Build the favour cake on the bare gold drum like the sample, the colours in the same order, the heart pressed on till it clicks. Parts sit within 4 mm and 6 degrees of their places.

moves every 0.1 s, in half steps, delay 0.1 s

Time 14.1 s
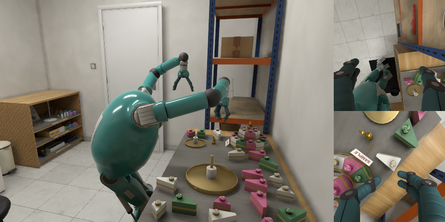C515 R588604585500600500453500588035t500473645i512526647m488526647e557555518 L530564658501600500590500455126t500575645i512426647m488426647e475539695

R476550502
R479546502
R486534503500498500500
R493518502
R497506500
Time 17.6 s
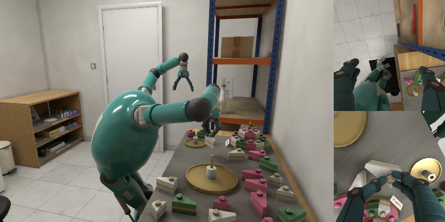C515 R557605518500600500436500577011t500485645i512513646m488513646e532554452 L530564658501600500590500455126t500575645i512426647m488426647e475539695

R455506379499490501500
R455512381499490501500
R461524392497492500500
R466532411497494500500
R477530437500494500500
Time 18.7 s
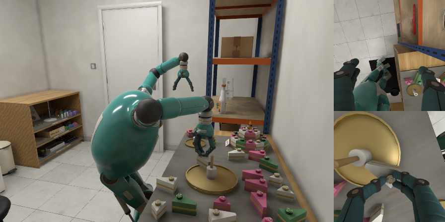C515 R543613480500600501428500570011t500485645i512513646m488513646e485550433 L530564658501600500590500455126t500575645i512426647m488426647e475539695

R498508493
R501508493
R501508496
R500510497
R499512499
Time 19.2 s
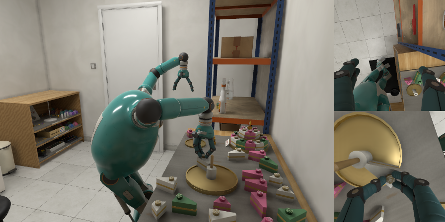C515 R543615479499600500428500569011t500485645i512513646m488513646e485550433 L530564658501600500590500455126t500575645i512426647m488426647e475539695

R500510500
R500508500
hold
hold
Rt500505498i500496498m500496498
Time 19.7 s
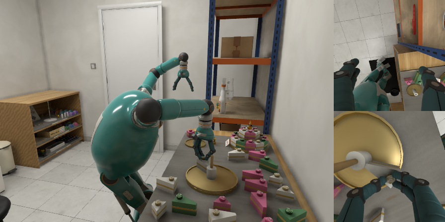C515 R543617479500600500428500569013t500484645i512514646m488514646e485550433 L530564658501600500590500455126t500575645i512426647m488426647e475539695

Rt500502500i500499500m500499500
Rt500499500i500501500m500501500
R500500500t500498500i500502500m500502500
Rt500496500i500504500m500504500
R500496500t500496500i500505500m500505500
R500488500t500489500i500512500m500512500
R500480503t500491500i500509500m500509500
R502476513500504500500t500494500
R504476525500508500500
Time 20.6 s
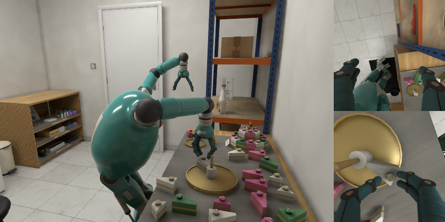C515 R543614480500600500428500569034t500474645i512524646m488525646e485550433 L530564658501600500590500455126t500575645i512426647m488426647e475539695

R507486551500516500500
R511494576500524500500
R515500599500532500500
R515502615501538501500
R516500621501540501500
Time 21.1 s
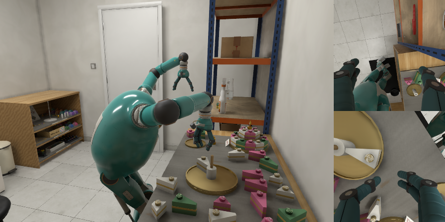C515 R546611499500600500444500583036t500473645i512526646m488526646e501552435 L530564658501600500590500455126t500575645i512426647m488426647e475539695

R517500620501542499500e627514566
R516500621501542499500e620510582
R516500621500542500500e611506592
R516500624501542501500e601506605
R517500623503542500500e583500607
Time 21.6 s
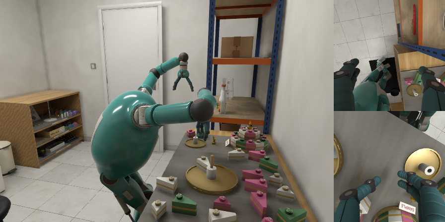C515 R550611531500600499480501598036t500473645i512526646m488526646e535555455 L530564658501600501590500455126t500575645i512426647m488426647e475539695

R516500621501540499500
R516502621500540500500
R516500621501540499500
R514502617501540499500
R514510603501536499500e520496598
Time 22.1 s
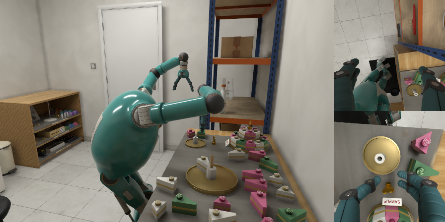C515 R554612565500600499517501598036t500473645i512526646m488526646e554556487 L530564658501600500590500455126t500575645i512426647m488426647e475539695

R510518586503530500500
R508520559503520500500
R506516535501512499500
R502510515
hold
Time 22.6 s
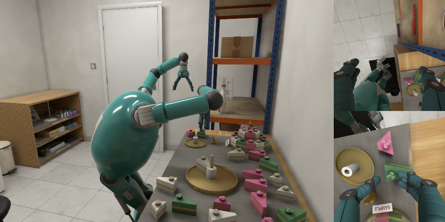C515 R556616582500600500538500593036t500473645i512526646m488526646e557557507 L530564658501600500590500455126t500575645i512426647m488426647e475539695

hold
hold
R500512500t500503500i500497500m500496500
R500522500t500511500i500489500m500489500
R500522500t500511500m500489500
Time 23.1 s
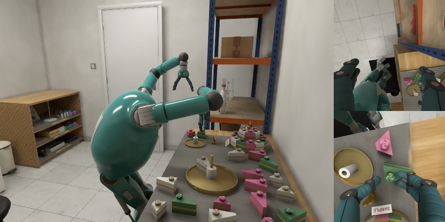C515 R556618582500600500538500593032t500474645i512524646m488524646e558557507 L530564658501600500590500455126t500575645i512426647m488426647e475539695

R500516500t500511500i500489500m500489500
R500512500t500502500i500498500m500498500
Rt500505499i500496499m500496499
R500506500t500508497i500495498m500495498
hold
Rt500508497i500495499m500494499
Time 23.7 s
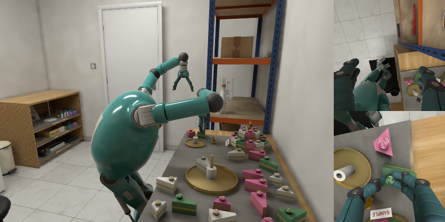C515 R556620583500600500537499593011t500485645i512514646m488513646e558559507 L530564658501600500590500455126t500575645i512426647m488426647e475539695

hold
R500502500
R500500497m500495498
R501490487499506501500
R503474473499512501500
R508454450500524500500
R509442429500534500500t500508497i500494498m500494498e483462427
R509436408500544500500e473460409
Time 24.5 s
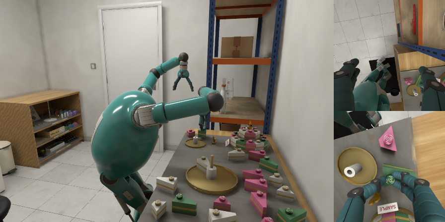C515 R557615577500600500546500589011t500485645i512514646m488513646e557556502 L530564658501600500590500455126t500575645i512426647m488426647e475539695

R507438392500552500500e464464401
R503452385499554501500e456476391
R499466387499556501500e450482396
R493484390500556500500e444492402
R488494390500556500500e436498402
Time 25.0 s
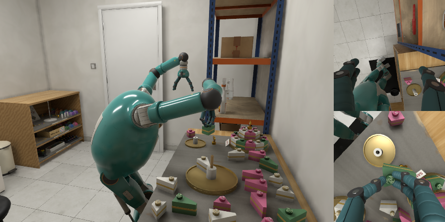C515 R559601548500600500582500558011t500485645i512514646m488513646e547548475 L530564658501600500590500455126t500575645i512426647m488426647e475539695

R483498392499554501500e430500408
R478500392499554501500
R472500395500554500500
R468502396500554500500
R464500398499554501500
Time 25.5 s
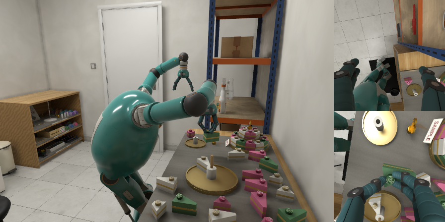C515 R554600518500600500600500509011t500486645i512514646m488513646e526549449 L530564658501600500590500455126t500575645i512426647m488426647e475539695

R457500397499556501500
R451500397500556500500
R448500400500554500500
R446500406500552503500e380522470
R446502414500548503500
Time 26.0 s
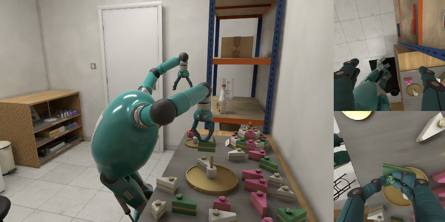C515 R542600491501600500591500458011t500486645i512514646m488513646e494552433 L530564658501600500590500455126t500575645i512426647m488426647e475539695

R455508434500538500500
R464518453497528500500
R479536472499518501500
R492552488
R498552496e492504500
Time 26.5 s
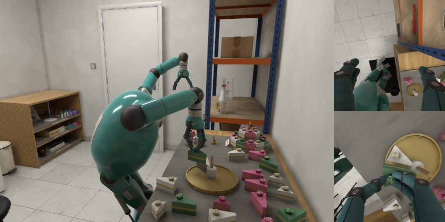C515 R531604474500600500572500431011t500486645i512514646m488513646e470556431 L530564658501600500590500455126t500575645i512426647m488426647e475539695

R501540499
R501522501
hold
R500500500
hold
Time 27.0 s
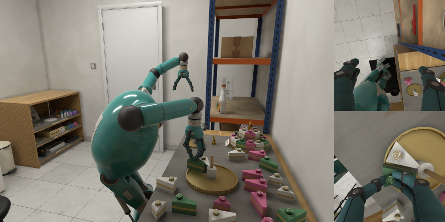C515 R530613474499600500572501431011t500486645i512514646m488513646e469556431 L530564658501600500590500455126t500575645i512426647m488426647e475539695

R501500499
R507502501499502499500
R511506502497502497500
R511506502
R510506501
R506510500
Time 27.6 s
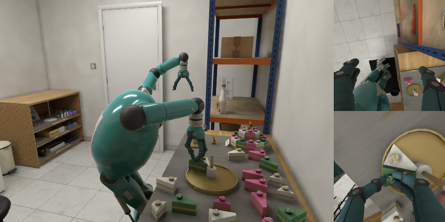C515 R533614474501600499571499430011t500486645i512514646m488513646e471556431 L530564658501600500590500455126t500575645i512426647m488426647e475539695

R500512500
R500510500
R500508500
R500506500
hold
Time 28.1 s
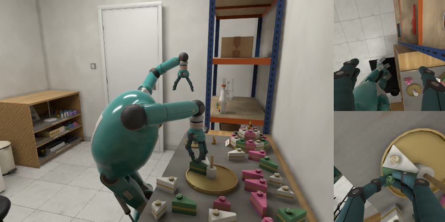C515 R533617474501600499571499430011t500485645i512514646m488513646e472555431 L530564658501600500590500455126t500575645i512426647m488426647e475539695

hold
R500500500t500506498i500495499m500496499
R500498500t500502499i500498499m500499499
Rt500499500i500501500m500501500
Rt500498500i500502500m500502500
R500498500t500497500i500503500m500503500
R500494500t500496500i500504500m500504500
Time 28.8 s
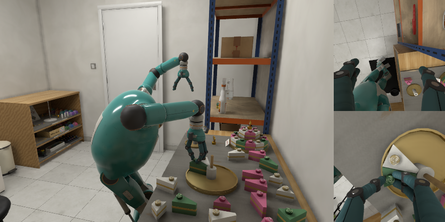C515 R533617474501600499571499430014t500484645i512515646m488515646e472555431 L530564658501600500590500455126t500575645i512426647m488426647e475539695

R501486501t500490500i500510500m500510500
R509478503500498500500
R526476508500492500500i500507500m500507500
R546478515500486500500
R569488523501478501500
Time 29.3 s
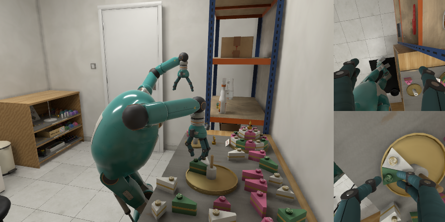C515 R535612475501600499573499432034t500474645i512525647m488524646e475555431 L530564658501600500590500455126t500575645i512426647m488426647e475539695

R590496529500472500500
R603500533500468500500
R610500534500466500500
R610500534500466500500
R609500536499466499500
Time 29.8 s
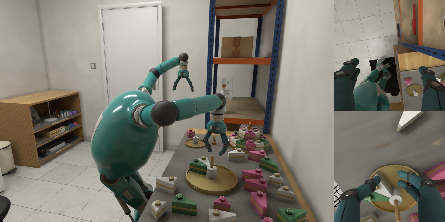C515 R560611483500600500588500453036t500473645i512526647m488526646e502553435 L530564658501600500590500455126t500575645i512426647m488426647e475539695

R607500534499466499500e594498549
R609500533500466500500e590498556
R610498534501466499500
R610500534500466497500
R607502534499466499500
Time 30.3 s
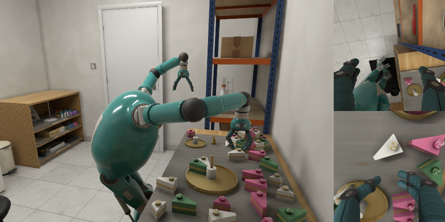C515 R590611493499600500599501484036t500473645i512526647m488526646e529553450 L530564658501600500590500455126t500575645i512426647m488426647e475539695

R606504533499466499500
R594510531500470497500
R579518524500476497500
R554520515499484499500
R533516509499490499500
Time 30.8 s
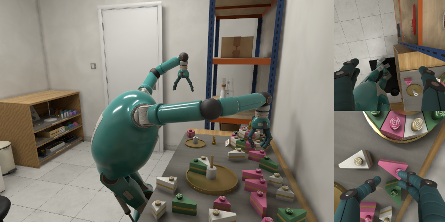C515 R616613501499600500599501513036t500473645i512526647m488526646e548559471 L530564658501600500590500455126t500575645i512426647m488426647e475539695

R516508504
R506502500501500499500
hold
hold
R499514499t500504500i500496500m500496500e501498499
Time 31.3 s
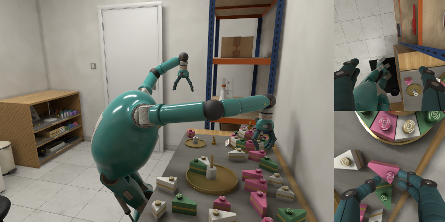C515 R621616503500600500599500517036t500473645i512526647m488526646e551560476 L530564658501600500590500455126t500575645i512426647m488426647e475539695

R500524497t500512500i500488500m500488500
R500524497t500512500i500488500
R499518499t500511500i500489500m500489500
R500508500t500503499i500497499m500497499
R500504500t500506497i500495498m500496498
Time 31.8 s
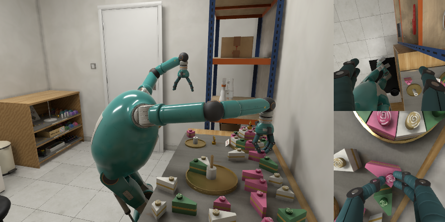C515 R621620502500600500599500517013t500484646i512515647m488515647e551562475 L530564658501600500590500455126t500575645i512426647m488426647e475539695

R500506500t500507497i500494498m500495498
Rt500508497i500494498
hold
Ri500494498
R500502500
R500496500
R500480500
R500460500
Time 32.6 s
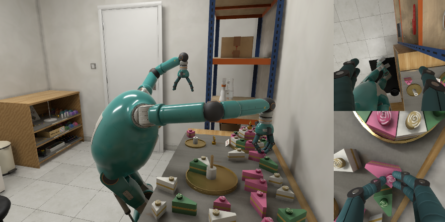C515 R621620502500600500599500517011t500486645i512514646m488514646e551562475 L530564658501600500590500455126t500575645i512426647m488426647e475539695

R497440500500498500500
R489430500500494500500
R472440501500480500500
R449460499499466501500
R423480494499448501500e452478434
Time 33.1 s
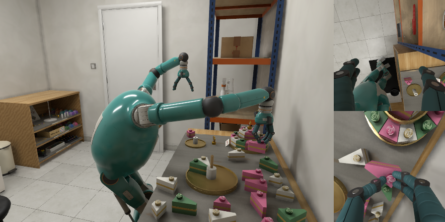C515 R618606502500600500597500524011t500486645i512514646m488514646e549556474 L530564658501600500590500455126t500575645i512426647m488426647e475539695

R402494491500432500500
R390500483500424500500
R386500476501418501500
R386500467500416503500
R387502460500414503500
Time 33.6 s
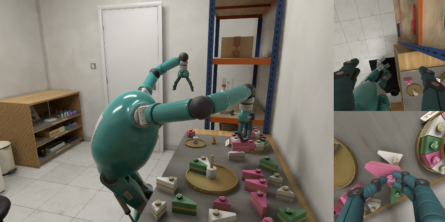C515 R592603499501600500565500576011t500486645i512514646m488514646e533553453 L530564658501600500590500455126t500575645i512426647m488426647e475539695

R392512454500416503500
R396522447500418503500
R410532447500428503500
R428538452501440501500
R452536466500458500500
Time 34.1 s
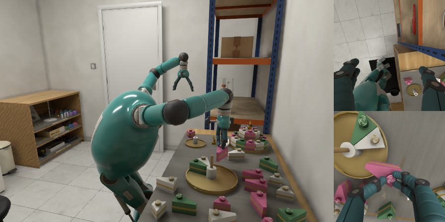C515 R563607486500600500494500600011t500486645i512514646m488514646e507553437 L530564658501600500590500455126t500575645i512426647m488426647e475539695

R471526478500474500500
R487514491
R497504497500498503500
hold
R500500500500500500500
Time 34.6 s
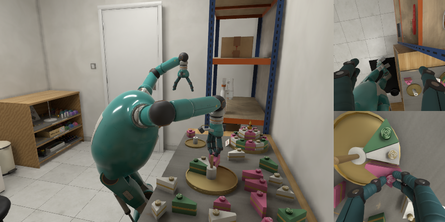C515 R556613480500600500473500596011t500486645i512514646m488514646e497552434 L530564658501600500590500455126t500575645i512426647m488426647e475539695

hold
hold
R497506494500502500500
R491510492
R490510493501502501500
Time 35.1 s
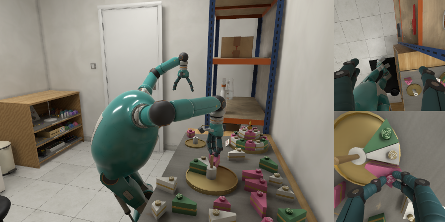C515 R556613480500600500473500596011t500486645i512514646m488514646e497552434 L530564658501600500590500455126t500575645i512426647m488426647e475539695

R493508496
R497510497
R499512499
R500510500
R500508500
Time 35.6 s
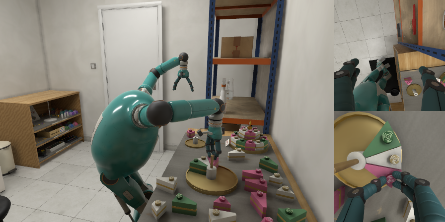C515 R554616479499600501474499597011t500486645i512514646m488514646e495552433 L530564658501600500590500455126t500575645i512426647m488426647e475539695

R500506500
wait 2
R500502500t500503499i500497499m500497499
R500500500t500499500i500499500m500499500
Rt500498500i500502500m500502500
Rt500497500i500503500m500503500
R500500500t500497500i500504500m500504500
R500496500t500492500i500508500m500508500
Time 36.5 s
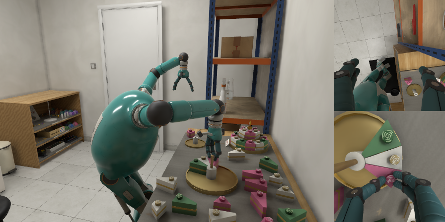C515 R554617479499600501474499597016t500483645i512516646m488516646e495552433 L530564658501600500590500455126t500575645i512426647m488426647e475539695

R500488500t500488500i500509500m500509500
R503480500t500492500
R513476501
R527476503m500502500
R553486505500498500500
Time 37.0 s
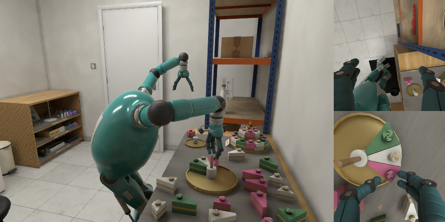C515 R556613479499600501474499597035t500473645i512525646m488525646e496552434 L530564658501600500590500455126t500575645i512426647m488426647e475539695

R577494506499496499500
R601498509499494499500
R616500510500494500500e596506540
R623502508500494500500e599504552
R626498511499494499500
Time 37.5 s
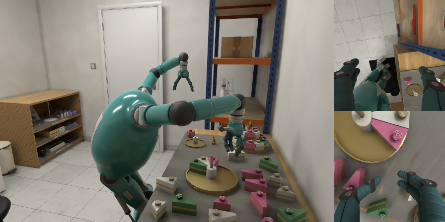C515 R581611481499600501470499595036t500473645i512526646m488526646e515554440 L530564658501600500590500455126t500575645i512426647m488426647e475539695

R622502510499494499500
R621502508498494496500
R608510507498494496500
R589518507
R562522503499498499500e544512555
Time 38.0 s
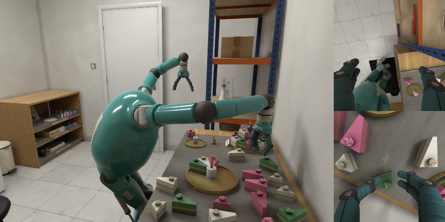C515 R612613484499600500465499594036t500473645i512526646m488526646e540558459 L530564658501600500590500455126t500575645i512426647m488426647e475539695

R538518503
R518508501
hold
hold
hold
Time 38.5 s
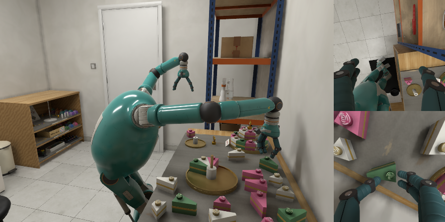C515 R619616484499600500464500593036t500473645i512526646m488526646e547561468 L530564658501600500590500455126t500575645i512426647m488426647e475539695

R500514500t500503500i500496500m500496500
R501524499t500511500i500488500m500489500
R500522497m500489500
R500514500501498499500t500511500i500489500m500489500
R500510500t500504500i500495500m500495500
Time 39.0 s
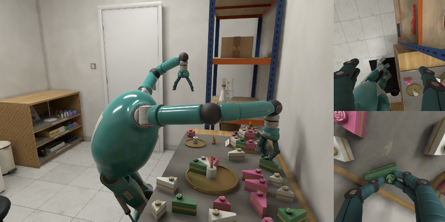C515 R619620484500600500464500593017t500482645i512516647m488516646e547562467 L530564658501600500590500455126t500575645i512426647m488426647e475539695

R500506500500500500500i500496500m500496500
R500506500t500502499i500498499m500499499
Rt500506497i500496498m500497498
Rt500509497i500495498m500495498
Rt500508497
R500502500
R497498500500502500500
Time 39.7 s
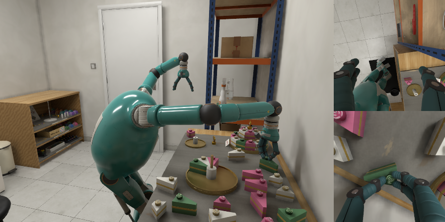C515 R619620484500600500464500593011t500485645i512513646m488513646e546563467 L530564658501600500590500455126t500575645i512426647m488426647e475539695

R487488496500508500500
R471476493500516500500
R446466491500532500500
R420464486501548501500
R396476480501564501500
